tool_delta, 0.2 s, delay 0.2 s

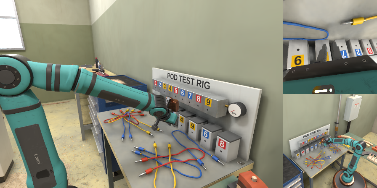R 166 422 813, 44 72 54, -78 0 63, 20. Camera 479, -1 28 96, 100 2 0

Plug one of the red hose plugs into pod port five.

R525499529500500500500
